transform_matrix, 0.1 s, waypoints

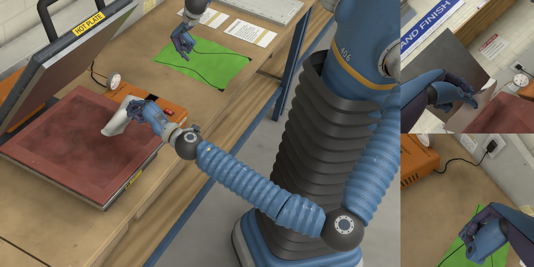R 522 -376 973, -28 30 -91, 63 -66 -41, 0, tips 22 47 90, 15 42 142, 7 34 80, -9 31 71. L 810 6 1049, 50 -67 -54, -33 43 -84, 0, tips 15 -34 144, 24 -47 143, 6 -47 142, -9 -36 58. Camera 1073 1242 2157, -27 -68 -68, -95 28 11
right matrix: 0.727 0.628 -0.278 0.522 0.687 -0.662 0.300 -0.376 0.005 -0.409 -0.912 0.973; gripper: 0.000; thumb: 0.022 0.047 0.090; index: 0.015 0.042 0.142; middle: 0.007 0.034 0.080; ring: -0.009 0.031 0.071
left matrix: -0.800 -0.328 0.503 0.810 -0.600 0.433 -0.673 0.006 0.003 -0.840 -0.543 1.049; gripper: 0.000; thumb: 0.015 -0.034 0.144; index: 0.024 -0.047 0.143; middle: 0.006 -0.047 0.142; ring: -0.009 -0.036 0.058

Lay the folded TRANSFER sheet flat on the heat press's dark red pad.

right matrix: 0.726 0.624 -0.288 0.522 0.687 -0.660 0.303 -0.376 -0.001 -0.418 -0.908 0.973; thumb: 0.022 0.048 0.091; ring: -0.009 0.031 0.070
left matrix: -0.797 -0.323 0.511 0.870 -0.604 0.423 -0.675 0.031 0.001 -0.847 -0.532 1.039; thumb: 0.016 -0.048 0.142; index: 0.022 -0.040 0.139; middle: 0.006 -0.040 0.138
